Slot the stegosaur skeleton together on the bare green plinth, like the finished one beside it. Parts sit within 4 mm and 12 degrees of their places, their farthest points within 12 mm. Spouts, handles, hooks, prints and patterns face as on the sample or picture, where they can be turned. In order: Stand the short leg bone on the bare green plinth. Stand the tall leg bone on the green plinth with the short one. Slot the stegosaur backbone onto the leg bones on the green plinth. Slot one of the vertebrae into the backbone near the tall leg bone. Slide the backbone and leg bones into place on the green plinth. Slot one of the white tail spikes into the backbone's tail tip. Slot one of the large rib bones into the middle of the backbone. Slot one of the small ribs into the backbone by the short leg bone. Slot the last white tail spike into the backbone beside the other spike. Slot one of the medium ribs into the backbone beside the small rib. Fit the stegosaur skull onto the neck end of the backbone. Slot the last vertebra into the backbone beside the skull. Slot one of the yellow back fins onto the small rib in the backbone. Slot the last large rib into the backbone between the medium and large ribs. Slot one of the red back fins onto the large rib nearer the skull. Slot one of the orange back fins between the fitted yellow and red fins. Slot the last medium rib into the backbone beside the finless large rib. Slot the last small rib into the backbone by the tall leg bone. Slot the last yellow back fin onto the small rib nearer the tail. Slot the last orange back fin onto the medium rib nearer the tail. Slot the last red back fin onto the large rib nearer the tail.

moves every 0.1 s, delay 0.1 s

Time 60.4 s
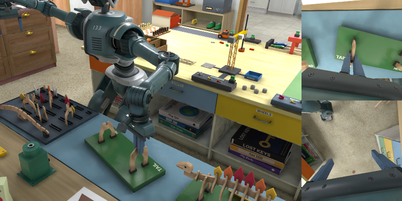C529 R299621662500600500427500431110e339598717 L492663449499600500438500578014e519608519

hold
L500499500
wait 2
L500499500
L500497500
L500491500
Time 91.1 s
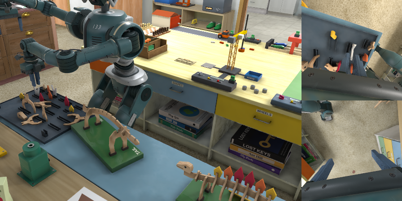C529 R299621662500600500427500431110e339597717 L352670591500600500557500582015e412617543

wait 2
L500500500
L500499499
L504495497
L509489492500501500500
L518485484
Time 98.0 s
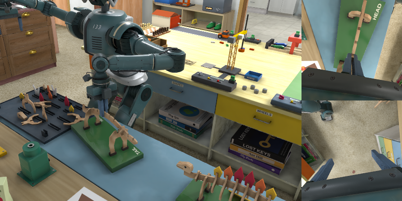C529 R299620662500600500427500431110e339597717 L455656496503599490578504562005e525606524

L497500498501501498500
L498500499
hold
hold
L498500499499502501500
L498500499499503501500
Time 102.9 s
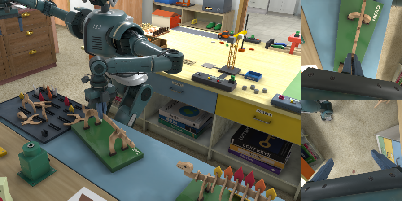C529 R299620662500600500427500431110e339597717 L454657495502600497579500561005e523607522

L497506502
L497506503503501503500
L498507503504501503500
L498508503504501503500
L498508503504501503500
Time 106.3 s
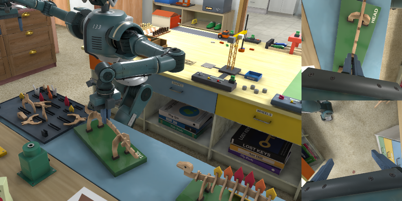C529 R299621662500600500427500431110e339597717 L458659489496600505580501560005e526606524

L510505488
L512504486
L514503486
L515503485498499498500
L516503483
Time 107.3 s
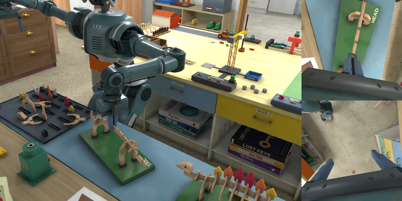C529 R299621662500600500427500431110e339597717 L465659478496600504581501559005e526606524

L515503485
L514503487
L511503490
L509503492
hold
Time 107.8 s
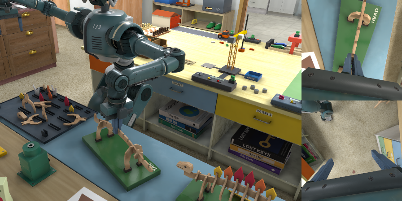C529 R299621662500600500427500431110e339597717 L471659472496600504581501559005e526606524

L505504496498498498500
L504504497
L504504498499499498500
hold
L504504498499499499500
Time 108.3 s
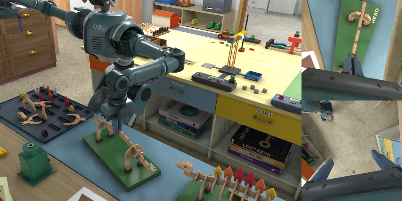C529 R299621662500600500427500431110e339597717 L471659472496600503580501560005e526606524

hold
hold
L504505497
L504507497500500499500
L504508497
L504510497
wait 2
L503506498
L503503499500501499500
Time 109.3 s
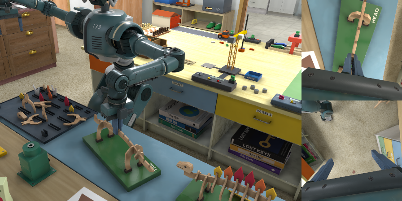C529 R299621662500600500427500431110e339597717 L471659472496600503580501560005e526606524

L502500499
L502497498
L502495498
L502495499
hold
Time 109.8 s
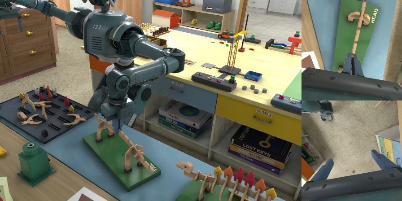C529 R299620662500600500427500431110e339597717 L471659472496600505581501559005e526606524

hold
L500497499
hold
hold
L500501499
L500504499
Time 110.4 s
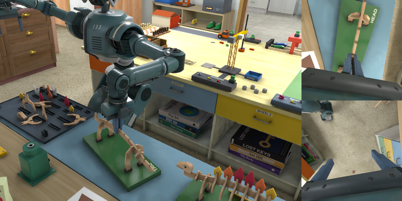C529 R299620662500600501427500431110e339597717 L471658472496600505580500559005e525606524

L501508499
L502510499
L503511499
L503511498
L504511497
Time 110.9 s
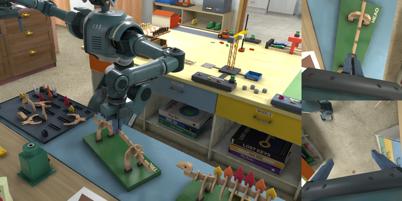C529 R299621662500600500427500431110e339597717 L471659472497600503580501559005e525606524

hold
hold
L505511496
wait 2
L503507497
L502504499500501499500
L502501499499501499500
L501498499498501498500
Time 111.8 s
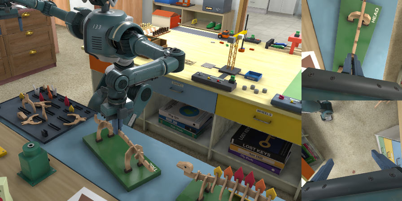C529 R299621662500600500427500431110e339597717 L471659472497600503581501559005e526606524

L501496499
L501494499
L501494499497501498500
hold
L500497500
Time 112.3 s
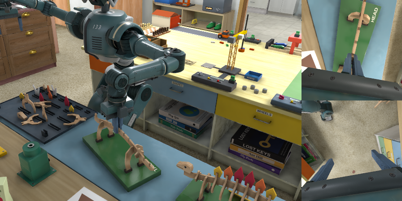C529 R299620662500600500427500431110e339597717 L471658472498600502581500559005e526606524

hold
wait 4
L500497499
hold
L500497499
L501498500
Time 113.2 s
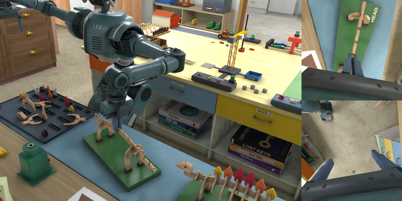C529 R299620662500600501427500431110e339597717 L471657472498600502581500559005e526606524

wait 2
L501499500499500499500
L501501499500499500500
L501503499
L501506500501500500500
L502508500
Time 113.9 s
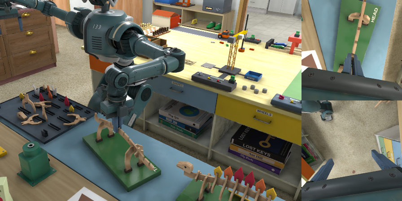C529 R299621662500600500427500431110e339597717 L471657472497600502581501559005e526606524

L502509500502500501500
L501510500
L501511500
L502512500
L502512499
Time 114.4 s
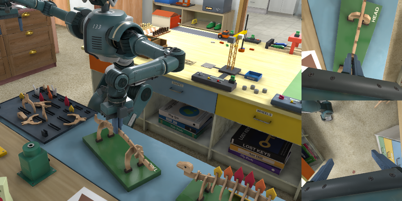C529 R299621662500600500427500431110e339597717 L471659472497600501581501559005e526606524

hold
L500509501500501498500
hold
hold
L501504500500501499500
L501500500500501499510
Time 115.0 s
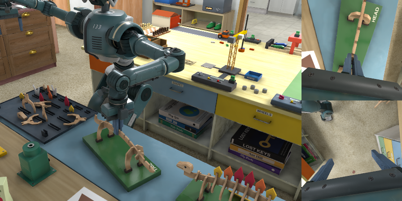C529 R299621662500600500427500431110e339597717 L471660471496600503580501559005e526606524

L501499501
L500499501
hold
hold
L500499500
L500497500
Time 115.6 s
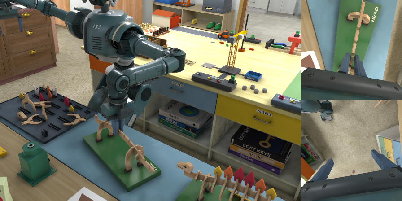C529 R299620662500600500427500431110e339597717 L471659472497600503581501559015e526606524

L500491500
L499485501
L493479506500499500500
L486476513
L475482524500498499500
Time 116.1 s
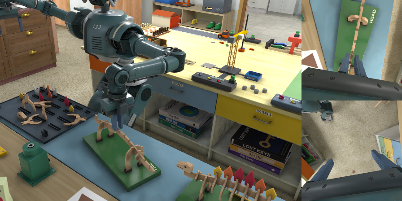C529 R299620662500600500427500431110e339597717 L470653472497600503581501559015e526606524

L466491533500497499500
L461498537500497500500
L461502537500497500500
L460504538500497500500
L461505538500497500500
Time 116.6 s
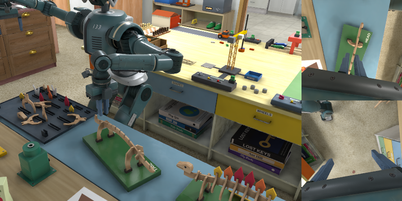C529 R299621662500600500427500431110e339597717 L456648487497600502578501562015e522607521

Re500501500 L461506537501497500500e478503486
L461507537501497500500
L461507537500497500500
L461507538500497500500
L461506537500496500500
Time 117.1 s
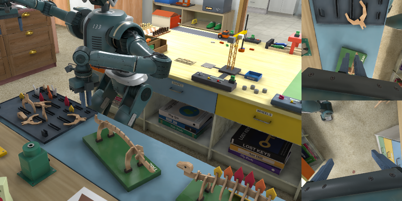C529 R299620662500600500427500431110e339598717 L434652509498600502574500567015e509609514

L461507537500496500500e459506486
Re500500500 L461507537500497500500
L461506537500497500500
L461506537500497501500
L461508537500497500500
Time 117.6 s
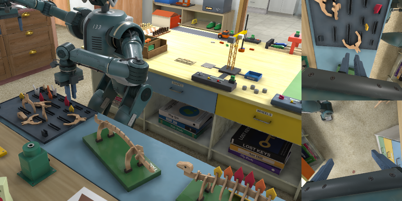C529 R299620662500600500427500431110e339597717 L413655529499600501570500571015e486612507

L460506537500497500500
L461506537500497500500
L462506537500497501500
L461506537500497501500
L461507538500497500500
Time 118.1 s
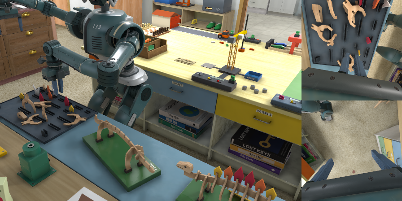C529 R299621662500600501427500431110e339598717 L395658547499600501567500575015e458616510

L461507537500497500500
L461507537500497500500
L461507537500497500500
L461507537500497500500
L461508537500497501500
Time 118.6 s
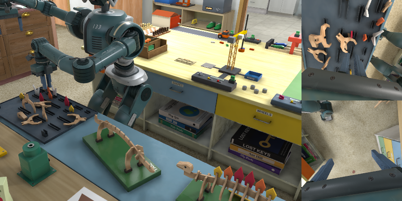C529 R299620662500600501427500431110e339598717 L373662569500600500562500579015e432618522

L463510536500497501500
L465511533500497501500
L470511528500497500500
L476512522
L484512514
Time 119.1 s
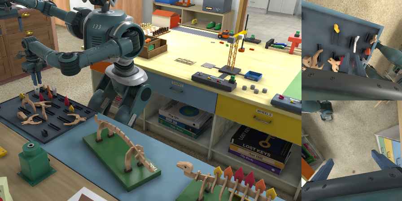C529 R299621662500600500427500431110e339598717 L355667588500600500557500582015e414619540

L491511508500500501500
L496507504
hold
hold
hold
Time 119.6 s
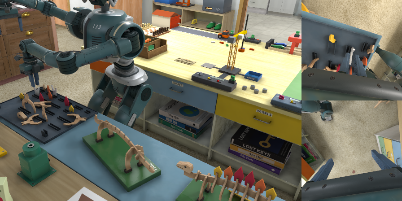C529 R299621662500600500427500431110e339598717 L350671592500600500557500582015e410620546

hold
hold
L501501499
L501502499
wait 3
L500502501500499500500
L501505501
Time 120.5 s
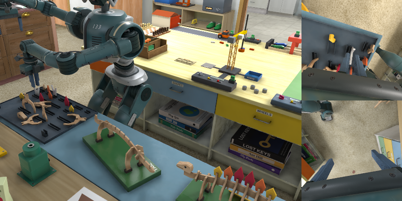C529 R299621662500600500427500431110e339598717 L351672592500600500557500582015e411620546

L501509501
L500511500
L500512500
L500511500
L500508500
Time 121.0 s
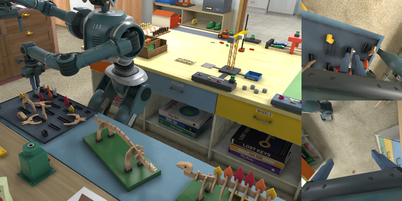C529 R299621662500600500427500431110e339598717 L351676592500600500556500583015e411623546

L500505500
hold
hold
L500500500500500500485
hold
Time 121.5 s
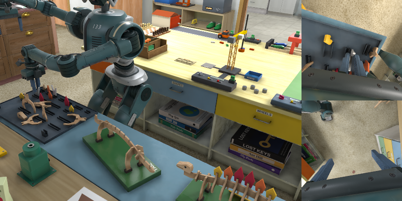C529 R299621662500600500427500431110e339598717 L351679592500600500556500583015e411624546

hold
hold
hold
hold
L500493500
L500485500
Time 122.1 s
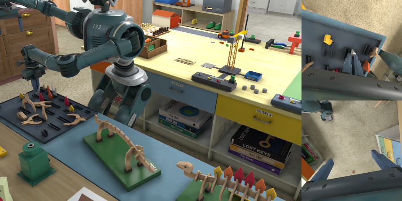C529 R299621662500600500427500431110e339598717 L351679592500600500556500583005e411624546

L499473500
L499466500
L500464500
L500467500
L500474500
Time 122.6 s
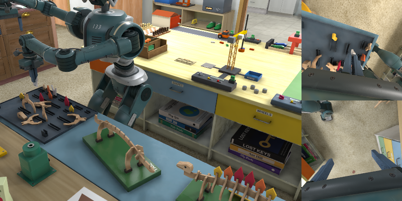C529 R299621662500600500427500431110e339598717 L351663592500600500556500583005e410617546

L500483500
L500492500
L500497500
hold
hold
hold
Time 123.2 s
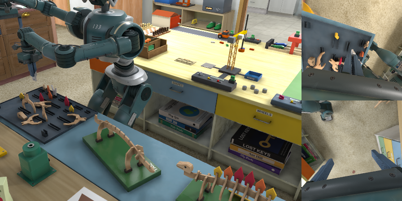C529 R299621662500600500427500431110e339598717 L351657592500600500556500583005e410612546

B500503504
B501509512
B503516522
B504522530
B504526537
B505530543
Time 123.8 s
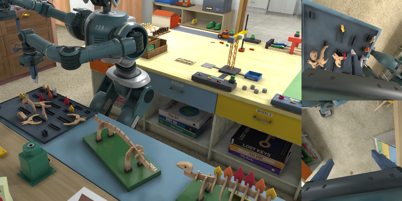C529 R301621649500600500431500427110e338598706 L356657582500600500551500586005e418612539

B505534547
B506536550
B506537552
B506536551
B505535549
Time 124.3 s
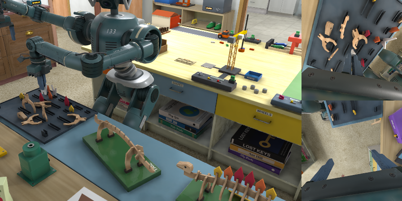C529 R311620609500600500445500417110e338598671 L377657553500600500536500593005e445612520

B505532545
B504528540
B504523533
B503518525
B502512517
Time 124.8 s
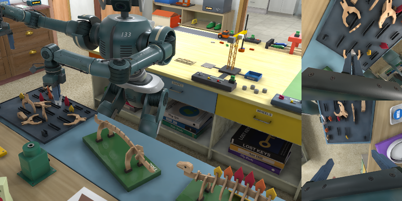C529 R327620574500600501459500409110e343598641 L401657529500600500521500598005e473612508

B501506508
hold
hold
hold
hold
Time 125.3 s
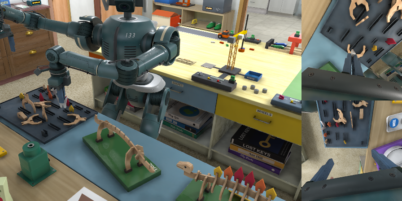C529 R330621568500600500461500408110e345598635 L406657525500600500518500598005e478612506

R505498497500502500500 L501495499
R511496494500505500500 L502490498
R520498488500509500500 L506485494500498500500
R528502484500513500460 L511483490500497500500
R535506480500517500460 L518482483500496500500e519483487
